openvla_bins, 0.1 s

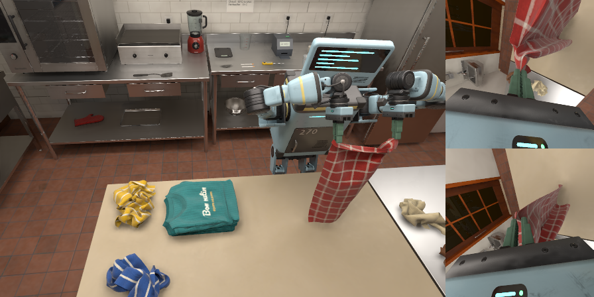R 432 -34 1021, 3 99 16, -11 -15 98, 9. L 668 -48 1046, 4 99 16, -10 -16 98, 2. Base. Camera 2004, 3 -75 -67

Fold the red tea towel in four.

128 128 128 128 128 128 10 128 128 128 128 128 128 0 128 128 128
